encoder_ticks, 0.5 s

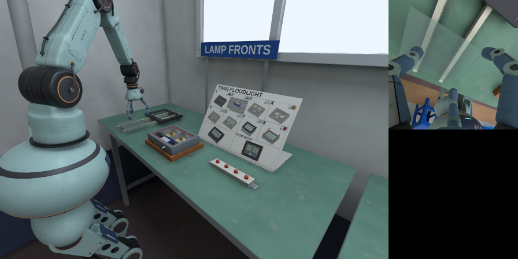R joints -41 31 113 -9 31 134, 328 300 91, 1 0 -100, 8 -100 0, 104, tips 0 -62 148, 51 30 148, -51 30 148. Torso joints 291. Base. Camera -19 -722 450, 55 73 -41, 80 -61 -1
1581,2396,3338,1943,2401,3574,104,0,-62,148,51,30,148,-51,30,148,291,0,0,2048

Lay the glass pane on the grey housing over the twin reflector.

1520,2466,3301,1928,2373,3651,142,0,-82,146,71,41,147,-71,41,147,291,0,0,2048
